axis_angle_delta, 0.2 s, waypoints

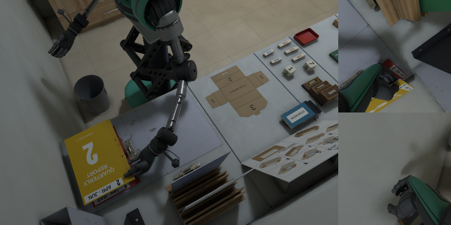R 478 -159 914, 71 65 25, 56 -33 -76, 30, tips 15 24 124, 21 70 125, 4 70 125, -12 70 121, -27 72 109. L 460 615 887, 100 -2 7, -7 -4 100, 0, tips 15 -42 123, 21 -54 124, 2 -53 124, -12 -53 122, -28 -53 109. Base. Camera 406 918 1824, -22 -42 -88, -84 54 -5

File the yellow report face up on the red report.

right position: 0.0 0.0 0.0; gripper: 3.1; thumb: 0.0 -0.1 0.0; index: 0.0 0.0 0.0; ring: 0.0 0.0 0.0; little: 0.0 0.0 0.0
left position: -0.9 0.1 -0.8; rotation: -0.45 0.79 0.42 1.3; thumb: 0.5 -4.1 -2.7; index: -0.2 2.4 -1.4; middle: 0.2 1.2 -0.7; ring: 0.1 0.9 -0.4; little: 0.0 0.0 0.0
base: 0.0 0.0 0.0
